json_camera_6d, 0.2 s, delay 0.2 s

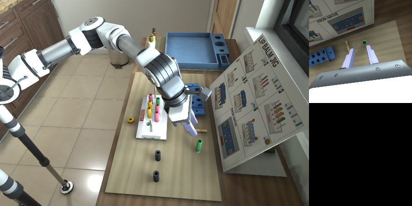R 119 72 623, 46 68 56, -18 70 -70, 36. Camera 612, -3 -71 -70
{"arm": {"position": [0.119, 0.072, 0.623], "rotation": [0.868, -0.221, -0.445, -0.180, 0.695, -0.696], "gripper": 0.036}}

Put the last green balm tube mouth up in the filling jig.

{"arm": {"position": [0.141, 0.099, 0.623], "rotation": [0.859, -0.225, -0.460, -0.191, 0.693, -0.695], "gripper": 0.036}}
